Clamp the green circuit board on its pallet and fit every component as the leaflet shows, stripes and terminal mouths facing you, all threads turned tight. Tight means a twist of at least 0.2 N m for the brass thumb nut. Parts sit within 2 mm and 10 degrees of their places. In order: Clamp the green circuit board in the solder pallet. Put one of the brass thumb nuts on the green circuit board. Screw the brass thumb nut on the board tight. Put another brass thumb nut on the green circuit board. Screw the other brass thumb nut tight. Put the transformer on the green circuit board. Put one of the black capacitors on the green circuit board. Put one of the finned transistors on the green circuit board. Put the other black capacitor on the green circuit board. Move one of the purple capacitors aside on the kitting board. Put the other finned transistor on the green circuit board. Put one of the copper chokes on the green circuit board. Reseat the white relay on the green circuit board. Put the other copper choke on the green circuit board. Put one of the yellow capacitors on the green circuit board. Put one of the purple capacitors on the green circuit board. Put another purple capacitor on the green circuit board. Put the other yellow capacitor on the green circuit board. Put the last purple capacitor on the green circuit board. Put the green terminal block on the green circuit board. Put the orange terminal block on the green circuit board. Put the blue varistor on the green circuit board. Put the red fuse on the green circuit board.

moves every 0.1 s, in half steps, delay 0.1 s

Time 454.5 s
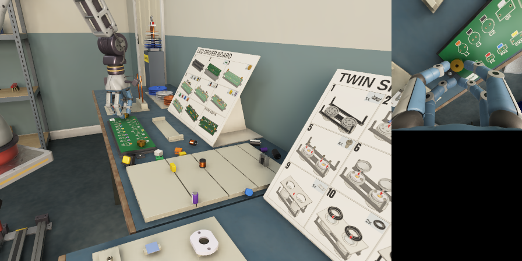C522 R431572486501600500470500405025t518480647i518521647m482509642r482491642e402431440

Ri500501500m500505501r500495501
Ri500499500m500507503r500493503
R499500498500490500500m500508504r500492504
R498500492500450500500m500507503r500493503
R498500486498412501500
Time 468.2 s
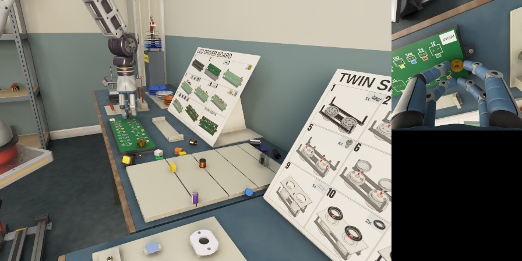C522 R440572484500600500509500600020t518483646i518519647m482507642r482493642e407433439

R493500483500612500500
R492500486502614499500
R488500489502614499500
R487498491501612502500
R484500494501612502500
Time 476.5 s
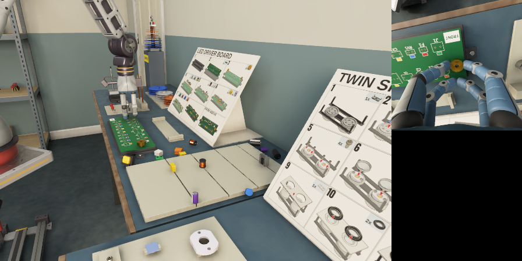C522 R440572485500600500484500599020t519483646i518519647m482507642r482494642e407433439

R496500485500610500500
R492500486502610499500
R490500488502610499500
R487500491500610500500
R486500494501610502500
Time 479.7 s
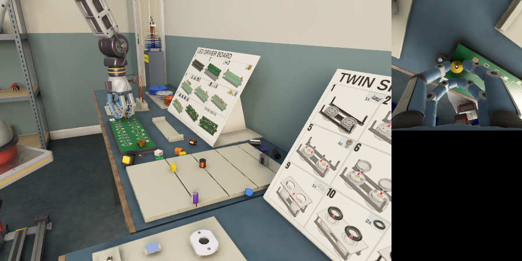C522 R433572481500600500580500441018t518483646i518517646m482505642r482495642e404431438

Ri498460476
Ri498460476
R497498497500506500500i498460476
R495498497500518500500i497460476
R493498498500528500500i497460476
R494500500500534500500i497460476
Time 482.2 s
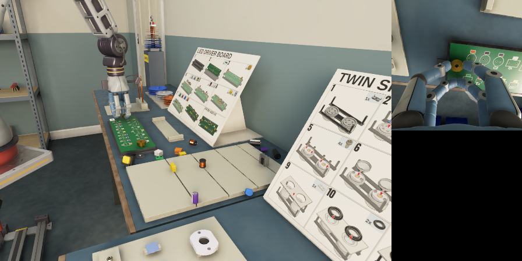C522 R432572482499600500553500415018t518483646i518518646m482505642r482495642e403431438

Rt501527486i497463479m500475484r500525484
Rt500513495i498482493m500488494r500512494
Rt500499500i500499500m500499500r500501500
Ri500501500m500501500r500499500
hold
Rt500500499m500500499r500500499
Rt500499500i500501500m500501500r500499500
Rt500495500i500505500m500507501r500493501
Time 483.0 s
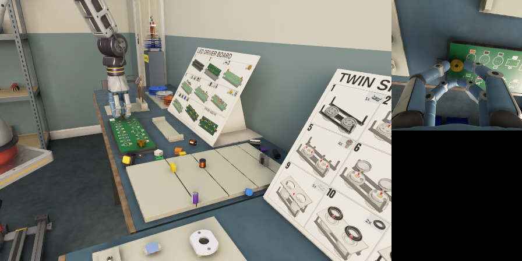C522 R432572482499600500552500415024t518480646i518520647m482508643r482493643e403430438

Rt500493500i500507500m500513503r500487503
Rt500495500i500504500m500513503r500487503
Rt500499500i500501499m500510502r500490502
Rm500506501r500494501
Ri500499500
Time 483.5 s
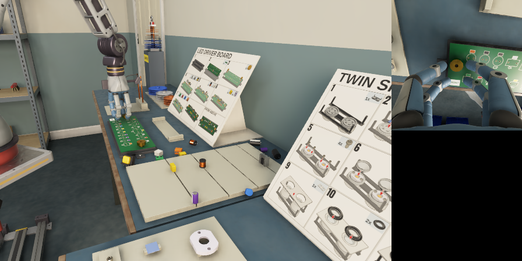C522 R432572482499600500552500415034t518475647i518525646m482522646r482478646e403430438

Rt500501500m500502501r500498501
hold
R499484498
R500462492501502498500
R509456466498510501500
R521468434491520507500
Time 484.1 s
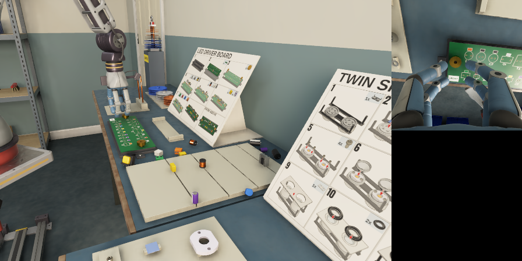C522 R432566479500600500550500413033t518475647i518524647m482524647r482476647e401427433

R530482408485530513500
R532490393478538517500
R535496388474544520500
R537498388473548522500
R541500387471550523500
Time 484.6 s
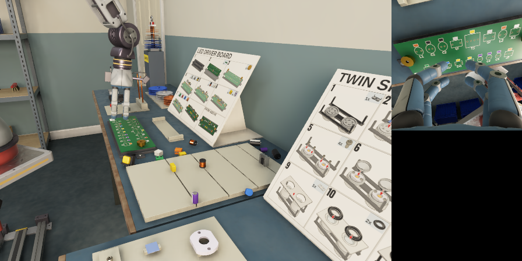C522 R440563451482597485517488402033t518476646i518524647m482524647r482476647e409426423

R542500386470552525500
R543500388472552527500
R543502388474552526500
R539504395478548525500
R535506405481542522500
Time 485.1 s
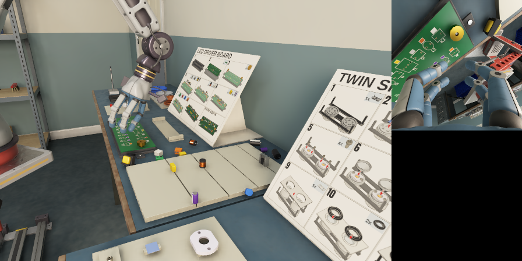C522 R451562422451585479478465409033t518476646i518524647m482524647r482476647e429434413

R530508417486534516500
R526512430491528511500
R518510445494520508500
R513508459495514505500
R507504475499508502500
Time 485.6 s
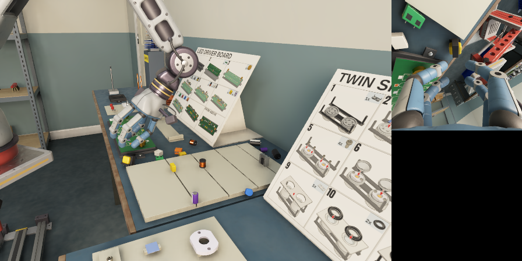C522 R456564406438577486462455419033t518476646i518524647m482524647r482476647e439439404

R504502491
R502500499
hold
hold
hold
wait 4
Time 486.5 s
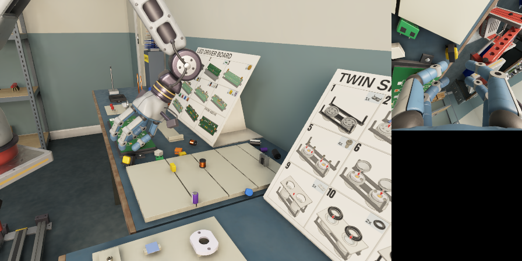C522 R457565404438577487460455420033t518476646i518524647m482524647r482476647e441440402

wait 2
R500500500500496500500
R498498499506478498500
R495498497514456498500
R493496496521440500500
R494498493523430502500
R495498491524428504500
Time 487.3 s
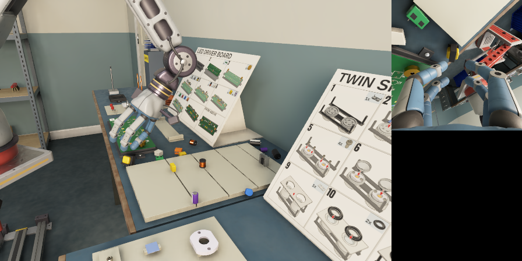C522 R456564403444579476490465407033t518476646i518524647m482524647r482476647e436437406

R495498491523426506500
R498498492519426509500
R500498492517426510500
R502500491518426512500
R504498493516426514500
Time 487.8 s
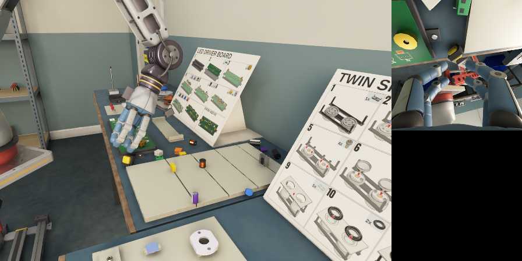C522 R456564400461582459555485418033t518476646i518524647m482524647r482476647e430433410

R507498494515428517500
R505500495514428519500
R505500495512426520500
R507500496512426520500
R508500500510428520500
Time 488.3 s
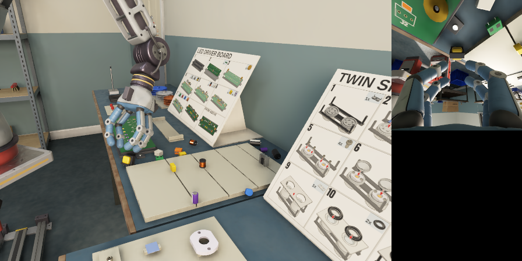C522 R458564398477583450593504463033t518476646i518524647m482524647r482476647e426431411

R508500500507428523500
R509500502505426524500
R507502502505426524500
R507502504505428524500
R507502504503430524500
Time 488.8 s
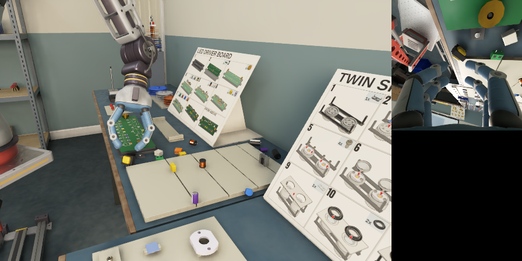C522 R461564398495584446592525530033t518476646i518524647m482524647r482476647e421429413

R506502507500434523500
R504502505498440521500
R504502505499448519500
R502502506498456515500
R501502504499466511500
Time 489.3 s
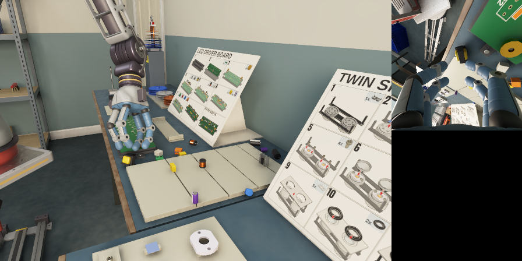C522 R463565400509585448551541576033t518476646i518524647m482524647r482476647e418427413

R501502504498476509500
R500500500500488506500
hold
R500500500500500500500
hold
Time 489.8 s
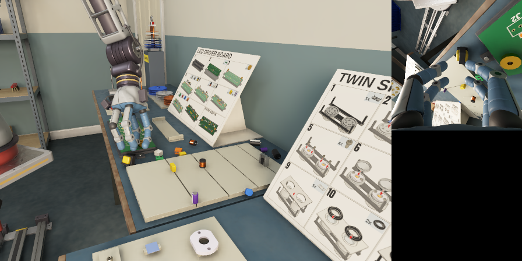C522 R463565400512585449536544582033t518476646i518524647m482524647r482476647e417427413

hold
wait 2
R501496498512500499500t500498500i500502500m500502500r500498500
R500494494525500499500
R498494492537502500500r500498500
R498498492546502500500
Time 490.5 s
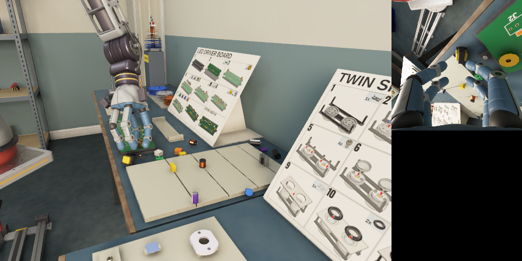C522 R463565400512590459537534587036t518474647i518526647m482526647r482474647e413424407

R500498492541502499500
R500500494533500499500
R499502498525500499500
R501500498518500499500
R501500498513500501500
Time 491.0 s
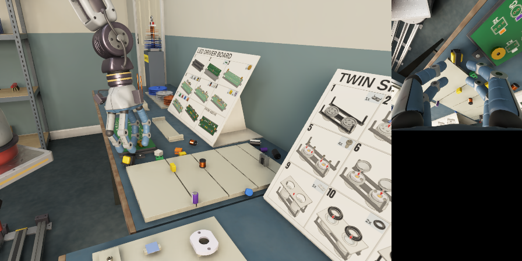C522 R463565400513599489538505592037t518474647i518526647m482526647r482474647e408421397

R499500498508500500500
R500500500
hold
hold
hold
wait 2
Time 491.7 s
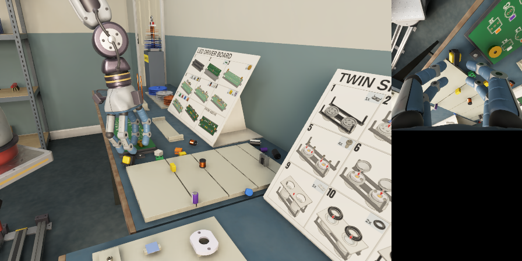C522 R463565400513599494538501592037t518474647i518526647m482526647r482474647e408420396

hold
R500500500493502506500t500501500i500498500m500498500r500502500
R501502502484506511500t500505499i500492498m500492498r500508498
R503502503474510518500t500501500i500498500m500499500r500502500
R505502503465514522500t500501500
R507502502463514523500t500499501i500503501r500497501
R505504503469512521500
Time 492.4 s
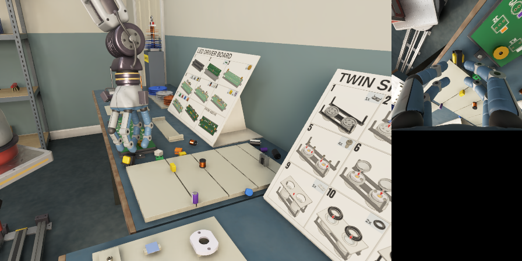C522 R463565399498596472543526586031t518476646i518523647m482524647r482477647e417425404

R504504501475510515500
R502506501482508511500
R500504500491504507500
hold
R500500500
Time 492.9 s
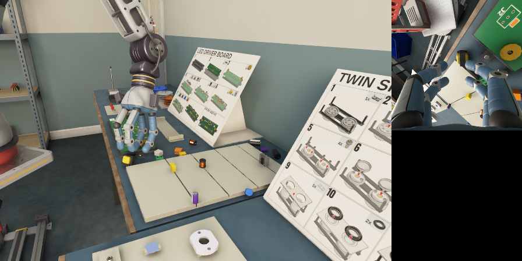C522 R463566399485589458545544577033t518475647i518524647m482525647r482476647e424430409

hold
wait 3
R498504499506496490500
R496510499511492480500
R495512497512490478500
R498516499511490480500
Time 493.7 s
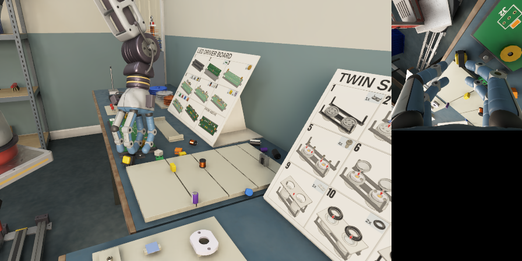C522 R463568399497593463546535582033t518475647i518524647m482525647r482476647e420427407

R498520499509494487500
R498522501
R500518500
R500512500
R500508500
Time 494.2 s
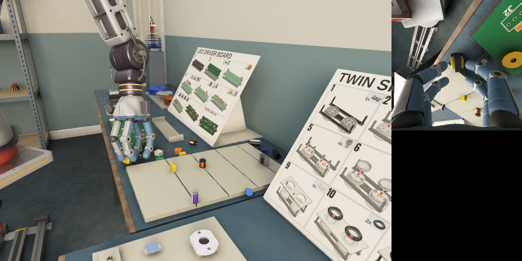C522 R463572399503594466545529584033t518475647i518524647m482525647r482476647e422428407

R500506500
hold
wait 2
Rt500505500i500496500m500496500r500504500
Rt500506500i500495500m500495500r500505500
Rt500506500i500494500m500495500r500505500
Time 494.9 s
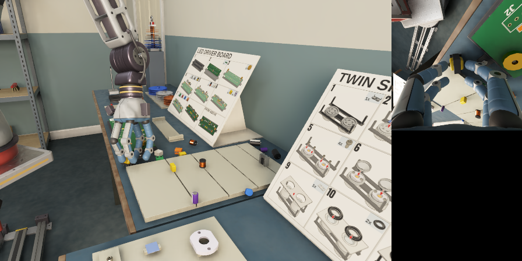C522 R463573399503594466545529584028t518478647i518523647m482523647r482477647e422428407

Rt500505500i500494500m500495500r500505500
Rt500502499i500498499m500499499r500501499
Rt500507497i500490496m500492497r500508497
Rt500513495i500482493m500485494r500515494
Rt500516493i500477491m500481492r500519492
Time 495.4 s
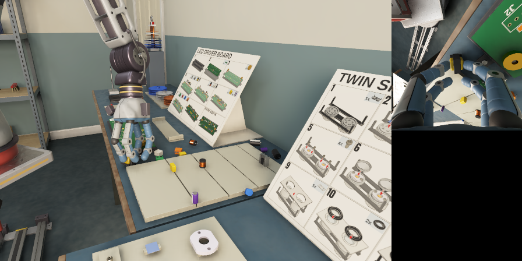C522 R463573399503594466545529584021t518482647i518519646m482512644r482488644e422428407

R500488500i500478491m500487494
R499468502t500517494i500477491m500491497
R497450518501504496500t500516494m500492497r500508497
R494442543504510486500
R490452574509524481500
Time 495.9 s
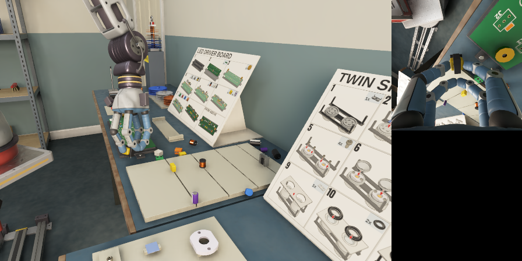C522 R462566402505594467548527584020t518483647i518519646m482506642r482494642e417425406

R484474598513538480500t500515494i500479492m500494497r500507497
R484494611513548482500t500514494i500480492r500506497
R482500613514556484500t500514495i500480493m500495498r500505498
R483502609515554485500t500513495i500481493m500496498
R484502598515544487500
